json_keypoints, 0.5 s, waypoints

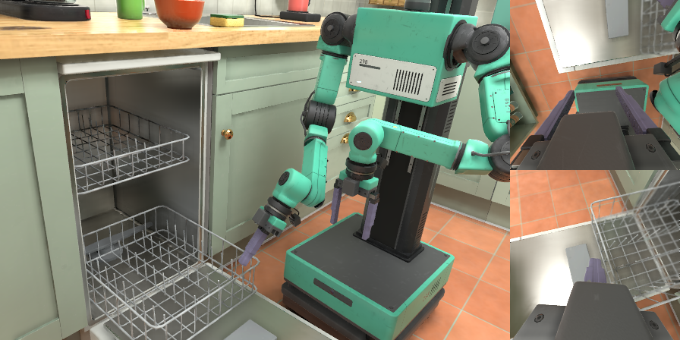R 497 -108 387, 56 -13 -82, -29 -96 -5, 0. L 321 70 504, 0 0 -100, 0 -100 0, 80. Camera 1119 488 1006, -67 -63 -39, -70 71 7
{"right": {"points": [429.1, -92.5, 484.5, 499.7, -98.3, 387.1, 494.0, -117.5, 386.1]}, "left": {"points": [321.0, 70.3, 624.1, 320.7, 20.4, 504.0, 320.7, 120.4, 504.1]}}

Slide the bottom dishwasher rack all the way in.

{"right": {"points": [429.6, -92.2, 428.5, 500.2, -98.0, 331.1, 494.4, -117.2, 330.1]}, "left": {"points": [320.8, 70.8, 568.0, 320.7, 20.9, 447.9, 320.7, 120.9, 448.0]}}
